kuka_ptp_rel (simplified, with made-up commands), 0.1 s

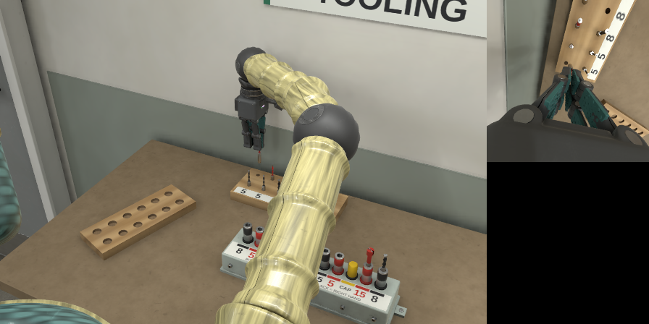R joints 107 26 54 49 -60 -80 -43, 1004 -325 143, 0 -1 -100, -86 52 0, 3. Torso joints 624. Base. Camera -268 -241 942, 83 -3 -56, -5 -100 -2

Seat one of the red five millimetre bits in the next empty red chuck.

PTP_REL {A1 2.19, A2 2.79, A3 -0.70, A4 5.53, A5 -0.73, A6 0.87, A7 2.01}
GRIP(0.0)
